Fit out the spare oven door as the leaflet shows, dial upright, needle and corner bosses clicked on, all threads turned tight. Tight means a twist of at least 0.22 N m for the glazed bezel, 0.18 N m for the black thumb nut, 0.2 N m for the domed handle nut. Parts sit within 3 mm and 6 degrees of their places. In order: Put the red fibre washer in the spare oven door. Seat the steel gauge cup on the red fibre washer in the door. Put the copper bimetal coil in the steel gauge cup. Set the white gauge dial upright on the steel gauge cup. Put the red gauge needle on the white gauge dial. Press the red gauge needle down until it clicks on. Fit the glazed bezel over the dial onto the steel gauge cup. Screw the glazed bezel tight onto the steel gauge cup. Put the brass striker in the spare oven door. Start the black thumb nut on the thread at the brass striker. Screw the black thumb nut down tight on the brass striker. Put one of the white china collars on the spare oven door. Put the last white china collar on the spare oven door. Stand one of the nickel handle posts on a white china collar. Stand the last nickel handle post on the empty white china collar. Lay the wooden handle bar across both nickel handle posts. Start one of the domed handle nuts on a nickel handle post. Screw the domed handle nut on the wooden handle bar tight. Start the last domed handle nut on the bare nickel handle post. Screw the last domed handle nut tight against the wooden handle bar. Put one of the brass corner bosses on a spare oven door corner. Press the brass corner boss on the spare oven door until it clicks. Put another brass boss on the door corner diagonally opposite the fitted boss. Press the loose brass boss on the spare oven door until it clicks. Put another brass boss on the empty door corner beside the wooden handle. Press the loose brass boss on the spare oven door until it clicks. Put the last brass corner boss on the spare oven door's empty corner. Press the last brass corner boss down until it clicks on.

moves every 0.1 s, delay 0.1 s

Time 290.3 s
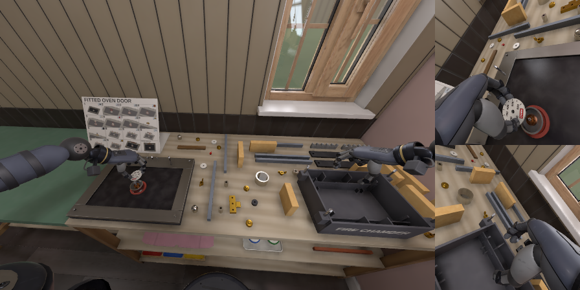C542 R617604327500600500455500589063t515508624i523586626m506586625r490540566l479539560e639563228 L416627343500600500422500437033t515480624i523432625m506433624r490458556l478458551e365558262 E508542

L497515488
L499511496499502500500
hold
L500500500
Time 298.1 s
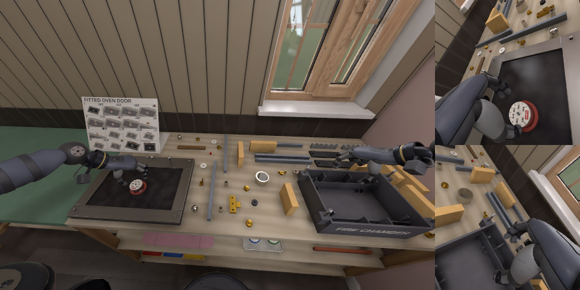C542 R617604327500600500455500589063t515508624i523586626m506586625r490540566l479539560e639563228 L415629340500600500413500450061t515491624i524415626m506415625r490460566l479460559e365557260 E508542

Lt500516500i494484499m499534472
Lt500517498i493484497m500532458
Lt500512498m501519466
Lm501506483
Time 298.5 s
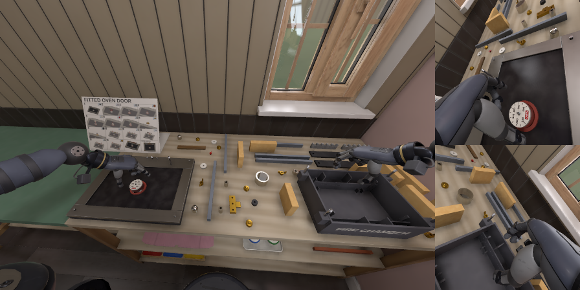C542 R617604327500600500455500589063t515508624i523586626m506586625r490540566l479539560e639563228 L415629340500600500413500450068t515508624i517397624m505453589r490460566l479460559e365557260 E508542

Lm501502493
Lm500500495
Lm500500495
hold
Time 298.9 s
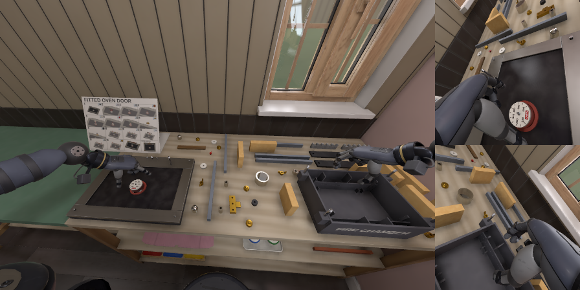C542 R617604327500600500455500589063t515508624i523586626m506586625r490540566l479539560e639563228 L415629340500600500413500450072t515512623i516395624m506456576r490460566l479460559e365557260 E508542

Lm500500499
Lt500499500i499502501
L502494501t500491502i499515502
L504483503t500488501i500517498
L515481512t500486499i500513496
